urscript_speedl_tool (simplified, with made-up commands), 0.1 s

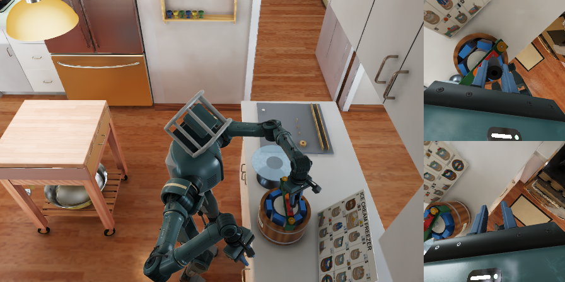R 129 1157 498, 40 91 -15, -62 15 -77, 28. L 345 1168 755, 6 99 -11, -87 0 -50, 27. Base. Camera 1507, 0 73 68, 100 0 0

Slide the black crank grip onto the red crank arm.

right: speedl(in_tool([0.000, 0.000, 0.000, 0.00, 0.00, 0.00]), a=5)
right: rq_move(191)
left: speedl(in_tool([-0.010, 0.003, 0.115, 0.00, 0.00, 0.00]), a=5)
left: rq_move(202)
set_base([0.000, 0.000, 0.00])
